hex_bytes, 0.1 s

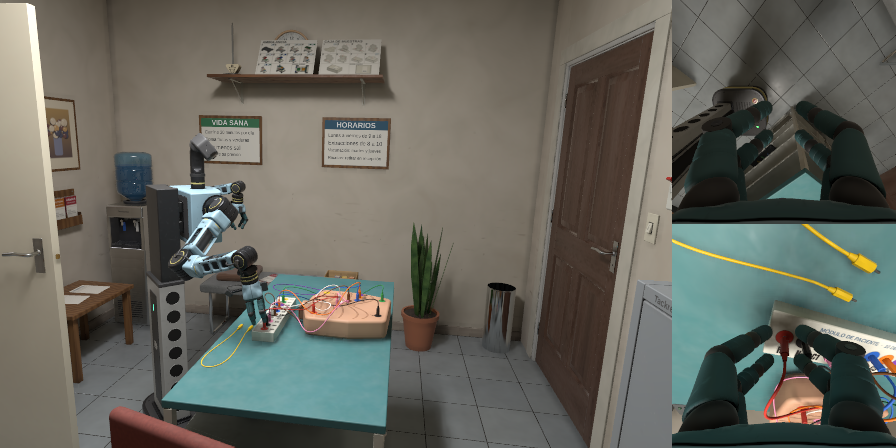R -253 610 1405, 20 98 5, -17 -2 99, 23, tips 18 -20 131, 19 19 131, -19 19 131, -19 -20 131. L -539 487 2363, -6 100 8, 81 0 59, 24, tips 19 20 131, 19 -20 131, -19 -20 131, -19 21 132. Base. Camera 693, 0 19 98, 100 -2 0

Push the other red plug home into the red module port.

800800800800800800D338008268008007D37FF80079E7FE800860801800800800800800800C9C800800800800800800800800800800800800800800800
